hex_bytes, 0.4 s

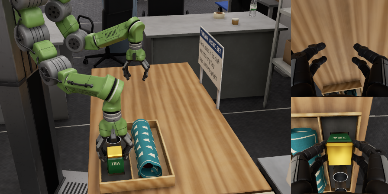R -119 710 962, -1 100 0, -99 0 -13, 50, tips 18 -33 146, 18 34 146, -18 33 146, -18 -33 146. L -58 680 1569, 0 100 0, 99 0 -15, 63, tips 18 39 146, 18 -40 147, -18 -40 147, -18 40 147. Base. Camera 806, -1 45 89, 100 2 0

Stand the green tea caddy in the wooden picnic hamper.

8068038EE7FF7FF7F7B83800800800800800800800800800800800800800800800800800800801800800800800800800800800800800800800800800800
